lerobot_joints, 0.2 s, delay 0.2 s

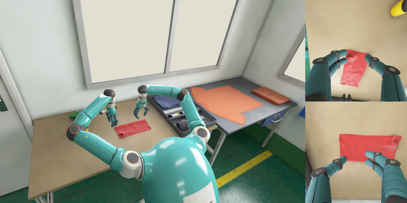R joints 141 48 -81 87 112 -95 -23, 518 -28 931, -1 0 -100, -7 100 0, 44, tips 0 -31 145, 12 30 147, -12 30 147. L joints 128 74 -66 100 -72 106 70, 508 209 950, 0 0 -100, 98 18 0, 42, tips 0 30 146, 12 -29 147, -12 -29 147. Torso joints 301. Base. Camera -365 427 1727, 71 -44 -55, -48 -87 8
{"right_j1.pos": 140.6, "right_j2.pos": 47.9, "right_j3.pos": -81.4, "right_j4.pos": 87.3, "right_j5.pos": 111.7, "right_j6.pos": -94.9, "right_j7.pos": -23.4, "right_grip.pos": 35, "right_thumb_x.pos": 0.0, "right_thumb_y.pos": -31.4, "right_thumb_z.pos": 145.5, "right_index_x.pos": 11.5, "right_index_y.pos": 30.0, "right_index_z.pos": 146.6, "right_middle_x.pos": -11.5, "right_middle_y.pos": 30.0, "right_middle_z.pos": 146.6, "left_j1.pos": 128.3, "left_j2.pos": 74.0, "left_j3.pos": -66.3, "left_j4.pos": 100.2, "left_j5.pos": -71.8, "left_j6.pos": 105.9, "left_j7.pos": 69.5, "left_grip.pos": 34, "left_thumb_x.pos": 0.0, "left_thumb_y.pos": 30.3, "left_thumb_z.pos": 145.9, "left_index_x.pos": 11.5, "left_index_y.pos": -29.1, "left_index_z.pos": 147.1, "left_middle_x.pos": -11.5, "left_middle_y.pos": -29.4, "left_middle_z.pos": 146.9, "t1.pos": 300.8, "forward.pos": 0.0, "left.pos": 0.0, "turn_left.pos": 0.0}

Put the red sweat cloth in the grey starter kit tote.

{"right_j1.pos": 138.0, "right_j2.pos": 41.1, "right_j3.pos": -83.7, "right_j4.pos": 82.9, "right_j5.pos": 108.9, "right_j6.pos": -90.7, "right_j7.pos": -20.0, "right_grip.pos": 36, "right_thumb_x.pos": 0.0, "right_thumb_y.pos": -31.7, "right_thumb_z.pos": 145.5, "right_index_x.pos": 11.5, "right_index_y.pos": 31.1, "right_index_z.pos": 146.6, "right_middle_x.pos": -11.5, "right_middle_y.pos": 31.1, "right_middle_z.pos": 146.6, "left_j1.pos": 128.2, "left_j2.pos": 74.0, "left_j3.pos": -66.3, "left_j4.pos": 100.2, "left_j5.pos": -71.8, "left_j6.pos": 105.8, "left_j7.pos": 69.5, "left_grip.pos": 34, "left_thumb_x.pos": 0.0, "left_thumb_y.pos": 30.5, "left_thumb_z.pos": 145.9, "left_index_x.pos": 11.5, "left_index_y.pos": -28.7, "left_index_z.pos": 147.1, "left_middle_x.pos": -11.5, "left_middle_y.pos": -29.3, "left_middle_z.pos": 146.9, "t1.pos": 301.7, "forward.pos": -0.1, "left.pos": 0.0, "turn_left.pos": 0.0}
